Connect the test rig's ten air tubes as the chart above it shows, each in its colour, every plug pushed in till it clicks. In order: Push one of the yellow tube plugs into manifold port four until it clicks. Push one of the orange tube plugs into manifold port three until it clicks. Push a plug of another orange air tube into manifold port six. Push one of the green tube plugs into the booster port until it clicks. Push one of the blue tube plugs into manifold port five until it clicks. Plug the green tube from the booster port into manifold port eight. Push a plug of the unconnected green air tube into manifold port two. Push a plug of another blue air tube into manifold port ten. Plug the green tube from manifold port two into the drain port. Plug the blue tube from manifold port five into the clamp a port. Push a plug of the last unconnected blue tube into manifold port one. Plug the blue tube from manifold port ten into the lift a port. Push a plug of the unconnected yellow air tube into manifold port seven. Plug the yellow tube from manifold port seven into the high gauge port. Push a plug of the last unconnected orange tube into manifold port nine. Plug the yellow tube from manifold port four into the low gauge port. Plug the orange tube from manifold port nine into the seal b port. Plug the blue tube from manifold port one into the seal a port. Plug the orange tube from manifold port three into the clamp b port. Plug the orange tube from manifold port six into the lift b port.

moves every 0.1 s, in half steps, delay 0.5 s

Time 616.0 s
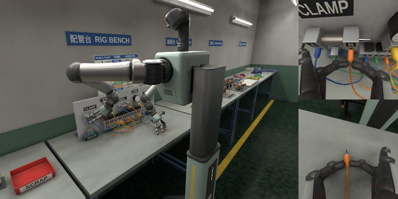C517 R528659551555574461456486411008t500484629i523587642m500509631r477596635e536551596 L408621526447576537569514571004t500516629i523402633m500494630r477401632e418525440

L494498510t500483489i500503502m500522483r500507504
L490496513t500483489i500505503r500507504
L484496517i500505503r500507504
L481494520r500507504
L478494521i500503502r500507503
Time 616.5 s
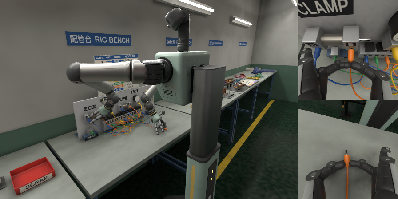C517 R528659551555574461456486411008t500484629i523587642m500509631r477596635e536551596 L408622525447576537569514571000t500514628i523409638m500499628r477409638e418526440

L478494523i500503502
Lr500504502
Li500501500r500503502
hold
hold
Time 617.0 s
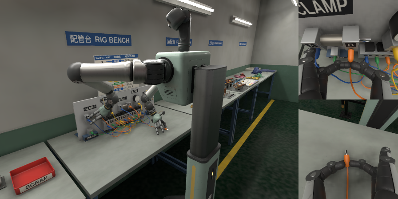C517 R529659551555574461455486411008t500484629i523587642m500509631r477596635e536551596 L407622526447577536570515570000t500513628i523415642m500499628r477417643e418526441

Ri500506496r500505495 Li500503502
Rr500510491 Li500505502
Ri500506496r500512489 Li500504502
Ri500506495r500505495 Li500503501
Ri500506495r500500501 Li500504502
Ri500506495r500497503 Li500505502
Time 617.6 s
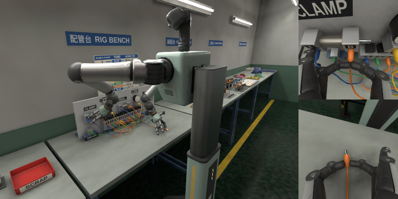C517 R529659551555574461455486412008t500484629i523587642m500509631r477596635e536551596 L407622527447576536569515571000t500513628i523415642m500499628r477419644e418526442

Rr500496504
hold
Li500505502
hold
hold
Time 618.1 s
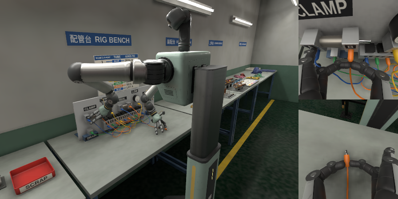C517 R529659551555574462456487411008t500484629i523593637m500509631r477605627e536551595 L407622527447576536569515571000t500513628i523417643m500499628r477420644e418526442

R502476505499496504500 L489494511t500485491i500502501m500519486r500501500
R500448511496490509500 L497494503t500496496i500496498m500503496r500491495
R498420525493476523500 L502494501t500509500i500488494m500483502r500483489
R501404535490460537500e543400548 L506490496t500514502i500481487m500476503r500483489
R504402545490450541500e550392542 L523474481501500498500t500517503m500473504r500485489
R504408549492444542500e554396532 L545462462499496491500t500512502i500493494m500482502r500491493
